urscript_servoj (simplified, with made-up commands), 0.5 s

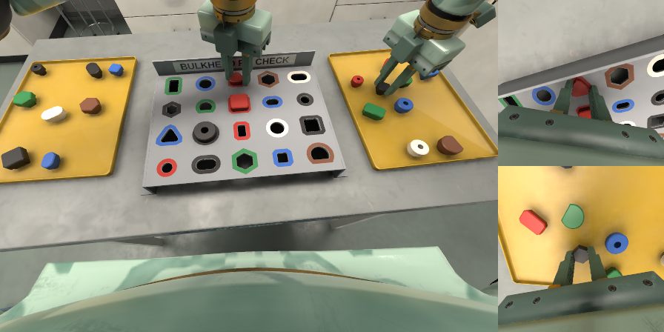R joints 108 60 -91 102 -124 110 73, 527 -326 29, 0 1 -100, -92 -40 -1, 24. L joints 112 11 -92 85 133 -110 83, 532 8 60, 0 1 -100, -45 -90 -1, 29. Torso joints 199. Base. Head -2 66. Camera 190 -2 357, 41 -2 -91, -4 -100 0
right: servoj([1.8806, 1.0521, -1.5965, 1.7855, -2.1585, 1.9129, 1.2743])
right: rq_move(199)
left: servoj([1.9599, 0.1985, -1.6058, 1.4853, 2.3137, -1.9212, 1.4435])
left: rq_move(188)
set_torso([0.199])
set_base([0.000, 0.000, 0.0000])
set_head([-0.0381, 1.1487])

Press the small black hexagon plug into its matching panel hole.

right: servoj([1.8746, 1.0519, -1.5966, 1.7829, -2.1586, 1.9057, 1.2760])
right: rq_move(255)
left: servoj([1.9661, 0.1963, -1.6045, 1.4807, 2.3234, -1.9261, 1.4439])
left: rq_move(163)
set_base([0.000, 0.000, 0.0004])
